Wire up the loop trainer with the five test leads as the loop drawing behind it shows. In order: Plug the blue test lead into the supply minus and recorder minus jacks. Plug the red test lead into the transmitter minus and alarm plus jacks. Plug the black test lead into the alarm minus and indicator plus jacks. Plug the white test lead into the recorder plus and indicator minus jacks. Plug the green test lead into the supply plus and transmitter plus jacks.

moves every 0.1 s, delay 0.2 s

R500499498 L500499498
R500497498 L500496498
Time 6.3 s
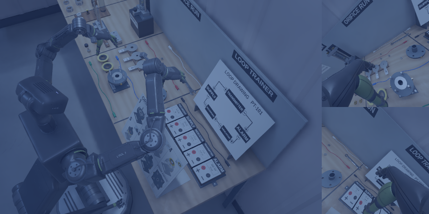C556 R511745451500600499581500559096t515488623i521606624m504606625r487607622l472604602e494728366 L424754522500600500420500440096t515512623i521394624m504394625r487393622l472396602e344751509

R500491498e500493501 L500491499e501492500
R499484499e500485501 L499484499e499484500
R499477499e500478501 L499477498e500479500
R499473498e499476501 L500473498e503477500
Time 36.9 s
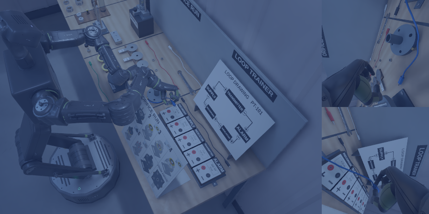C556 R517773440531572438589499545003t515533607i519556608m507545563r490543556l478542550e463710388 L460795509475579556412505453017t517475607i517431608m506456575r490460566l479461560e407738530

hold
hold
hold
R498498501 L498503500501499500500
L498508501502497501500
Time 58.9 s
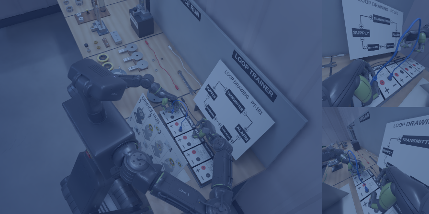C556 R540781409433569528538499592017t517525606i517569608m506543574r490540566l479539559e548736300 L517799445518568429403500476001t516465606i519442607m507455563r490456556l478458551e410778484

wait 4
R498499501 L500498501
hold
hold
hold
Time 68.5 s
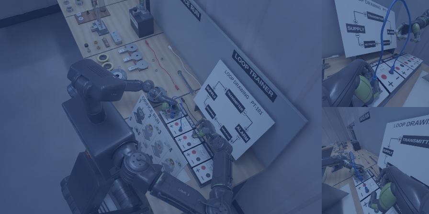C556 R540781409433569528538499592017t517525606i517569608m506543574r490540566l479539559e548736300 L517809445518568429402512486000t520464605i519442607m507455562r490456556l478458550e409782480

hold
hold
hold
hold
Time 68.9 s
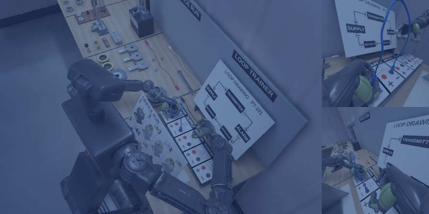C556 R540781409433569528538499592017t517525606i517569608m506543574r490540566l479539559e548736300 L517809445518568429402512486000t520464605i519442607m507455562r490456556l478458550e409782480

R501497500499500498500 Lt501483490i503517489
R505493498497501496500 L497506500t500494497i501507497
R509487496495502493500 L497505500500500501500t500501500i500499500
R513482495493502490500 L497502500t500504501i500497500
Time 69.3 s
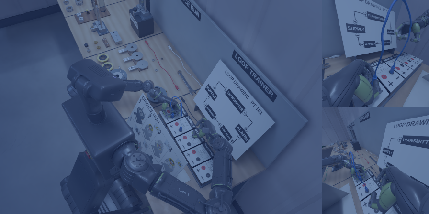C556 R540781409434570528538499592017t517525606i517569608m506543574r490540566l479539559e548736300 L517809445518568429402512486000t520464605i519442607m507455562r490456556l478458550e409782480

R517477494492503487500 L498500500t499506502i499495500
R520475492491504485500 L499497499500500500500t498509500i499490500m500501505r500502503l500502504e500497504
R520474492490504484500 L498494500t497508501i498491500m500502507r501504505
R519475494490503484500 L498491503i499495500m500501508r500502504l501502507
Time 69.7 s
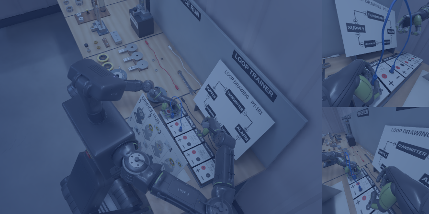C556 R547775407445581523541502591017t517525606i517569608m506543574r490540566l479539559e548730299 L517810445518569429402511486006t520467605i519438607m507455562r490456556l478458550e409782480

R518477498490503484500 L497486508500500500500m500500506r500502504l501501503
R516482502490504484500e507482516 L496481514501500500500m500500505r500502503
R512487508490504484500e509483521 L494476521503499501500r500501503l500500502
R509490513490504485500 L492473527505498503500r500500502
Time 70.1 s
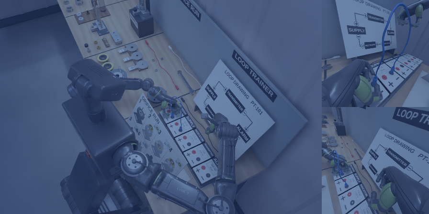C556 R557765404468594513547504588017t517525606i517569608m506543574r490540566l479539559e549723301 L516806447518569430402511486017t518475606i517430607m507457571r490460561l478461557e408780482

R508493515489504485500 L491470532507497504500r500500502
R508494516489504484500 L490469535508496504500r500500502l501500502
R508494517490503484500 L490471535509496505500
R508494517490503484500 L492475534511495506500r500499501
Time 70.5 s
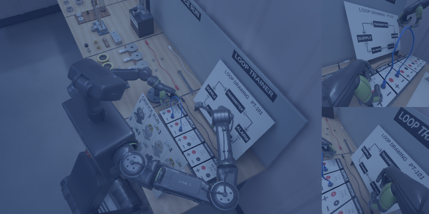C556 R564761408491600499553506584017t517525606i517569608m506543574r490540566l479539559e553717311 L513795458517574435402509484017t517475606i517430607m507457574r490461564l478461558e406772489

R508495516490504484500 L494481532513494507500
R508495515490504484500 L495487531514494508500
R508496514491503486500 L496491529515494508500
R507496512493503488500 L497493528516493508500
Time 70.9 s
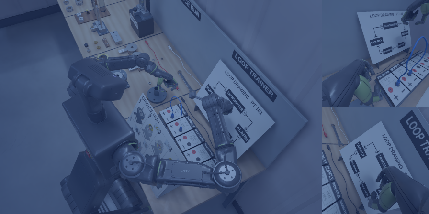C556 R569759415514598484559504581017t517525606i517569608m506543574r490540566l479539559e556711326 L510785474515585449403503477017t517475606i517430607m507457574r490460566l479461560e405762495

R504497508495502491500 L497493527516493508500
R502498504497501494500e499495512 L497493527516493509500
Re499496506 L498494527516493509500
R500499499 L498494526516493509500
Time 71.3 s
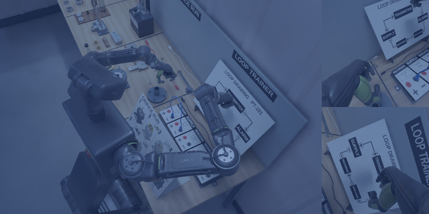C556 R572757421531591473563502578017t517525606i517569608m506543574r490540566l479539559e556708338 L508782488508595471406498467017t517475606i517430607m507457574r490460566l479461560e408756498

L498494527516493508500
L498495527516493508500
L498495527516493509500
L498495527516493509500
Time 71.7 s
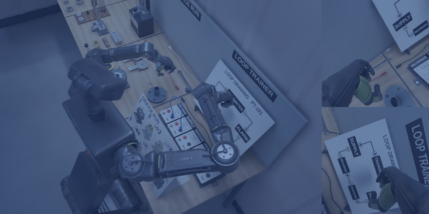C556 R573757421533590472563502577017t517525606i517569608m506543574r490540566l479539559e556707340 L506780501497600494410494456017t517475606i517430607m507457574r490460566l479461560e413752500

L497495528516493508500
L497495527516493508500
L498495524515494508500
L499496521513495507500
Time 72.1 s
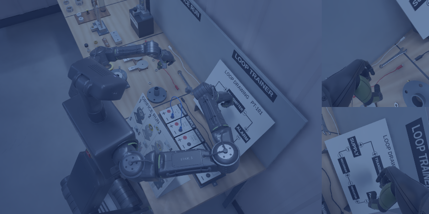C556 R573757421533590472563502578017t517525606i517569608m506543574r490540566l479539559e556707340 L505779515483597516417495445017t517475606i517430607m507457574r490460566l479461560e419750501

L499497515509496505500
L499498508506498503500
L499499503503499501500
hold
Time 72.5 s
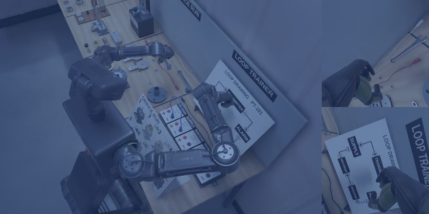C556 R573757421533590472563502578017t517525606i517569608m506543574r490540566l479539559e556707339 L504777525471590531422497438017t517475606i517430607m507457574r490460566l479461560e424748501

L499498499
hold
hold
hold
L500499498
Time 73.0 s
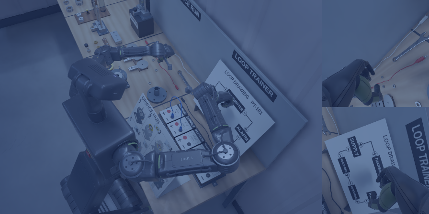C556 R573757421533590472563502578017t517525606i517569608m506543574r490540566l479539559e556707339 L504777526470589533422498437017t517475606i517430607m507457574r490460566l479461560e425748501

R500499498
hold
L499499498
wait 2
B500502500
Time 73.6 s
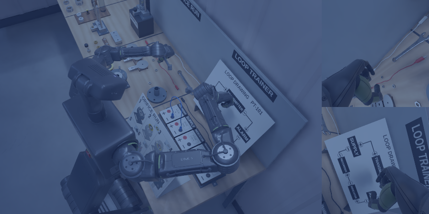C556 R573757421533590472563502578017t517525606i517569608m506543574r490540566l479539559e556707339 L504777525470589533422498437017t517475606i517430607m507457574r490460566l479461560e425748501

B499506498
B498512496
B497519494
B496526492
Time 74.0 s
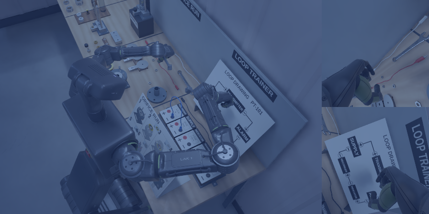C556 R573758421532590472563502577017t517525606i517569608m506543574r490540566l479539559e555707340 L504777526470589534422498437017t517475606i517430607m507457574r490460566l479461560e424748502

B494531489
B493536487
B493541486
B493547485
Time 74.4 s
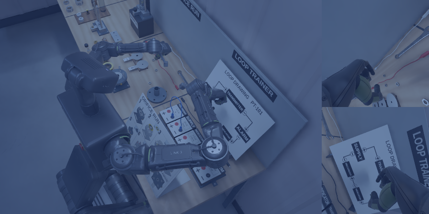C556 R565757426532590471566502576017t517525606i517569608m506543574r490540566l479539559e547707344 L499777533471589534420498439017t517475606i517430607m507457574r490460566l479461560e420748510

B492551483
B491555481
B490558480
B490561480
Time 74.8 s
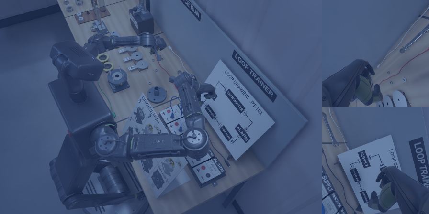C556 R553758434530590469569502572017t517525606i517569608m506543574r490540566l479539559e531707353 L492777544473589536418498443017t517475606i517430607m507457574r490460566l479461560e412748524

B490563479
B490564478
B490564478
B490564479
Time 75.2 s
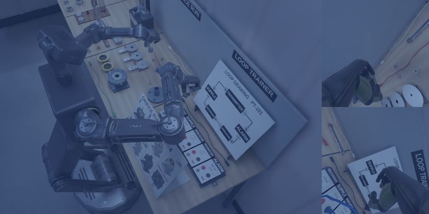C556 R537757447528590467574501568017t517525606i517569608m506543574r490540566l479539559e511707367 L483777560475589537414498449017t517475606i517430607m507457574r490460566l479461560e403748545

B490564479
B490563479
B490561479
B490559480
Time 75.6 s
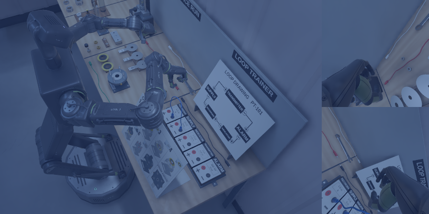C556 R522757461526590466578502563017t517525606i517569608m506543574r490540566l479539559e491707382 L475777578478589539411498454017t517475606i517430607m507457574r490460566l479461560e394748567

B491556481
B492552482
B492547484
B493543486
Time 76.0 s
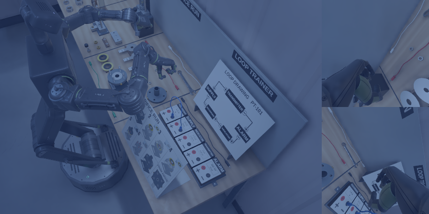C556 R508757474524590464581502558017t517525606i517569608m506543574r490540566l479539559e473707398 L469777593480589540408498460017t517475606i517430607m507457574r490460566l479461560e388748588

B494538487
B495532489
B495526491
B496521493
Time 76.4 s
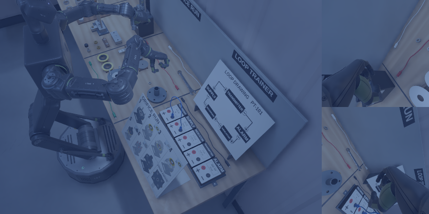C556 R500757484522590463584502554017t517525606i517569608m506543574r490540566l479539559e460707410 L466777605482589541407498464017t517475606i517430607m507457574r490460566l479461560e384748604

B497515495
B499508497
hold
hold
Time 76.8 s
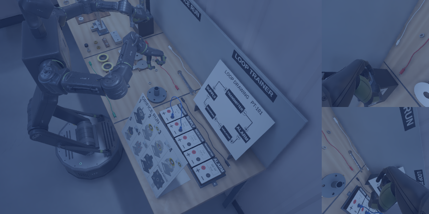C556 R496757489522590462585502553017t517525606i517569608m506543574r490540566l479539559e454707416 L464777610483589541406498466017t517475606i517430607m507457574r490460566l479461560e382748612

hold
hold
hold
hold
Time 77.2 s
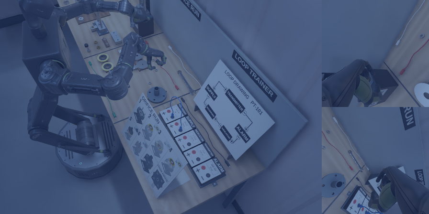C556 R497758488521590463585502553017t517525606i517569608m506543574r490540566l479539559e454707416 L465777609483589541406498466017t517475606i517430607m507457574r490460566l479461560e382748612

hold
hold
hold
R502503500499500499500 L500502500502499500500
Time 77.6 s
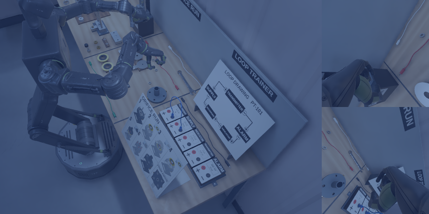C556 R496757488522590463585502553017t517525606i517569608m506543574r490540566l479539559e454707417 L464777610483589541406498466017t517475606i517430607m507457574r490460566l479461560e382748612

R506508502 L501506502504499500500
R512517505497501498500 L504514504506498501500
R518525508496502496500 L506521506509496502500
R523532511495502495500 L508528507512495502500
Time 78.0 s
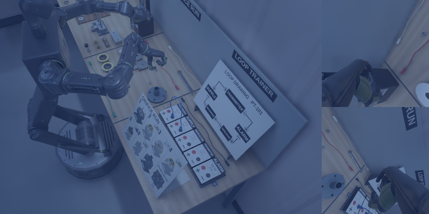C556 R498760489523589461585501553017t517525606i517569608m506543574r490540566l479539559e454708418 L465779611482588544407499464017t517475606i517430607m507457574r490460566l479461560e382749612

R527536511494502494500 L508530508514495502500
R527536511494502494500e507518533 L508527508513496502500
R527537511494503494500 L506523507511496501500
R527536512494502494500 L503516504508497501500
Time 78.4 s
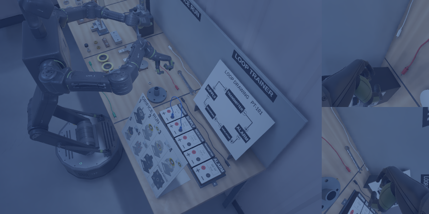C556 R509774494527584453587500550017t517525606i517569608m506543574r490540566l479539559e458715428 L469791615475578558409502458017t517475606i517430607m507457574r490460566l479461560e387754607

R526536512494502494500 L502510502505499501500
R524533510494502494500 L501503501502499500500
R520528508495501495500
R514519505497501496500
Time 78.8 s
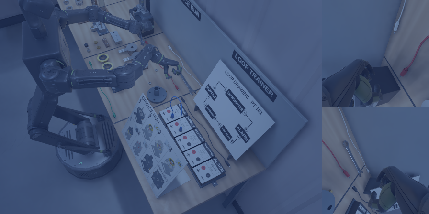C556 R521790499532577444588497547017t517525606i517569608m506543574r490540566l479539559e459725444 L470798618471571564411505455017t517475606i517430607m507457574r490460566l479461560e391757603

R508511503499501497500
R503504501
R500501499
hold
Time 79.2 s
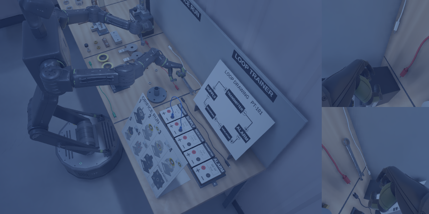C556 R527798502535573441589495546017t517525606i517569608m506543574r490540566l479539559e457733454 L470798618471571564411505454017t517475606i517430607m507457574r490460566l479461560e391757603

hold
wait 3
R499498498
hold
L499498498
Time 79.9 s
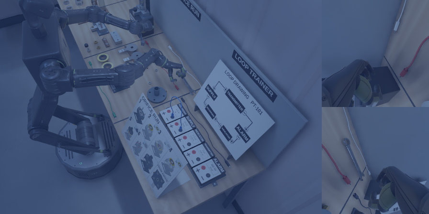C556 R527798502535573441589495546017t517525606i517569608m506543574r490540566l479539559e457733454 L470798618471571564411505454017t517475606i517430607m507457574r490460566l479461560e391757603

hold
hold
hold
R499504500499500500500 L500504497
R497511503e497505512 L501511495
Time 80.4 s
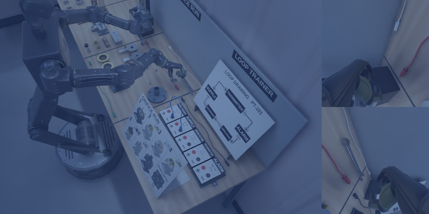C556 R527798501535573441589495546017t517525606i517569608m506543574r490540566l479539559e457733454 L470797617471571564411505454017t517475606i517430607m507457574r490460566l479461560e391757603

R495521507 L503521491
R494529511 L504529489
R493536510500501500500 L504535488
R494536508 L504535489e508512484
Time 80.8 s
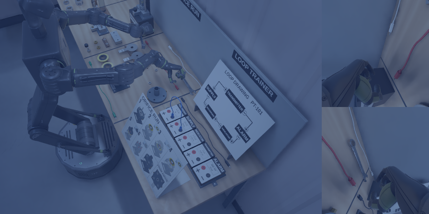C556 R526805504535572440589495546017t517525606i517569608m506543574r490540566l479539559e456735458 L472804615471571564411505454017t517475606i517430607m507457574r490460566l479461560e392759600

R495531505 L502530492
R497523502 L500523495
R499515500 L499516497
R498511499 L500510498
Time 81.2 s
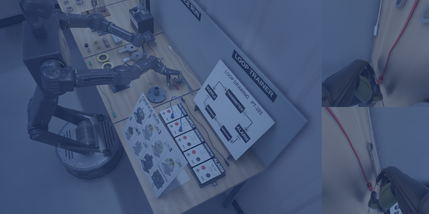C556 R524820507534572440589495545017t517525606i517569608m506543574r490540566l479539559e451747466 L473819612471571564411505454017t517475606i517430607m507457574r490460566l479461560e395765594

R499506499e493512505 L500506499
R499504499e495511503 L499505500
L499505500i500501501
Rt502499501 Lt504501501
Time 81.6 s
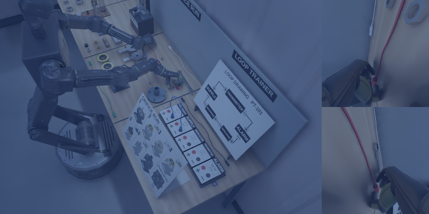C556 R524823508534572440589495545016t516525606i517569608m506543574r490540566l479539559e448752469 L473822611471571564411506454016t515475606i517430607m507457574r490460566l479461560e396767592

hold
Rt503499502 Li500501501
Lt505501502
R500501498t504498502 L498502500t506501502
R501500498 L498500499
R501500497t504498502e499505498 L498500498t507501501
Rt503504501i501495500e499507498 Lt504496501i500506500
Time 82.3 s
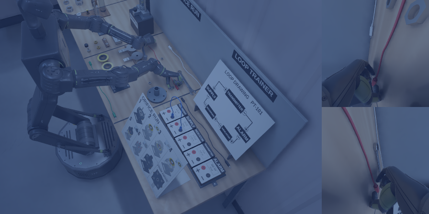C556 R524823508534572440589495545016t515525606i517569608m506543574r490540566l479539559e448753469 L474822611472571564411506455016t515475606i517431608m507457574r490460566l479461560e396767592

R500504497t501505500 L498504497t502495500i501506499
R499508497i501495500 L499508497i501506499
Ri500495500 Li501506500
L499507498
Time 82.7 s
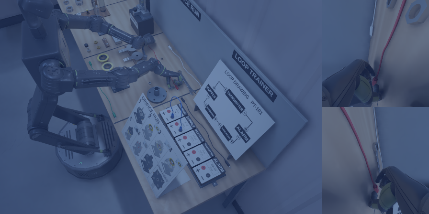C556 R524823508534572440589495545014t516526606i518566608m506543574r490540566l479539559e448754468 L473822611471571564411505454013t516474606i517435608m507457574r490460566l479461560e396767592

Rt502502500 Lt502497500
Rt502503500i500495500 Lt502497501i501506500
Rt502504501 Lt502497501
R498507497499500501500 Lt502497500
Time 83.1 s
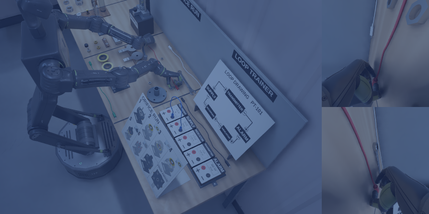C556 R525823508535572440589494545010t515529606i518563607m506543574r490540566l479539559e447754469 L474822611472571564411507454008t516470606i518438608m507457574r490460566l479461560e396767591

Rt502504501i501495501 Lt502496500i501506499
hold
Ri500500501 Li501506499
Rt502502498i501496498 Lt501498499i501505498l500500499
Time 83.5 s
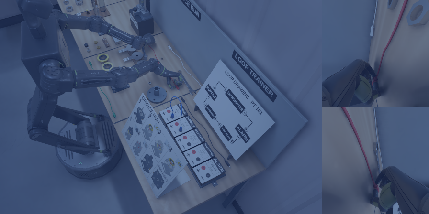C556 R525823508535572440589494545006t515532606i518562608m506543574r490540566l479539559e447754470 L474822611472571564411507454005t516467606i518439609m507457574r490460566l479461560e396767591

Rt503508496i502490495m500500497r500500498l500501498 Lt502491495i502512493m500500497r500499498l500500498
Rt503514492i503483491r500500497l501500497 Lt503485491i504517489r500500497l500500497
Rt503515492i503483491m500500497l501501497 Lt503484491i504518489m500500497r500500497
Rm500500497r500500497l501501497 Li504518490m500500497r500500497l501500497
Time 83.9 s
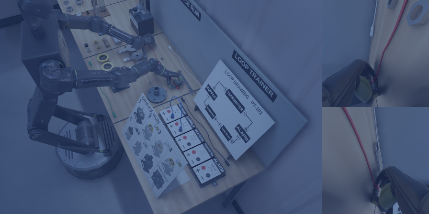C556 R525823508535572440589494545003t516535605i518561607m506543574r490540565l479539559e447754469 L474822611472571564411507454003t516466606i518439608m507457573r490460565l479461559e396767591

Rt503514493i501485493m500500497r500500497 Lm500500497r500500497
Rm500500497l500500498 Lm500500497r500500497l501499498
Rm500500497r500500497l500500498 Lm500500497r500500497l500500498
R497505498t502509495i502489495m500500499r500500499
